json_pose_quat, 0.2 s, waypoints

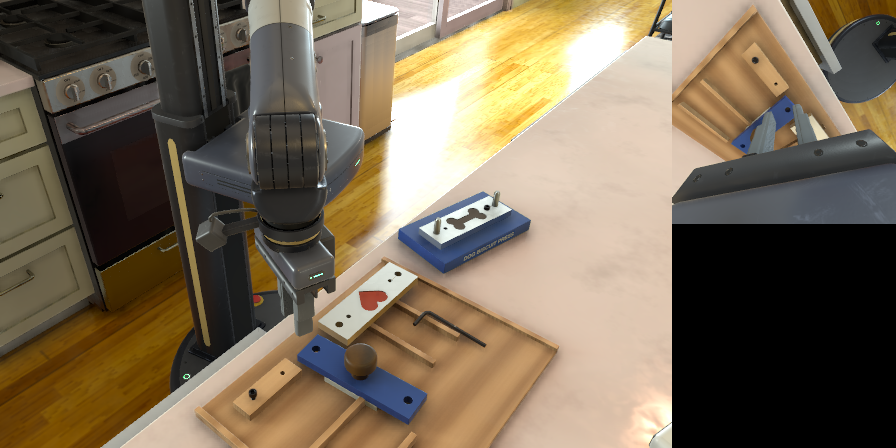R 357 -465 103, 0 1 -100, -83 55 1, 27. Base. Camera 630 -897 609, -37 72 -59, 89 46 0
{"arm": {"position": [0.357, -0.465, 0.103], "rotation": [0.003, -0.472, 0.881, 0.006], "gripper": 0.027}, "base": [0.000, 0.000, 0.000]}

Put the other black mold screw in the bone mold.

{"arm": {"position": [0.343, -0.513, 0.098], "rotation": [0.003, -0.484, 0.875, 0.002]}}
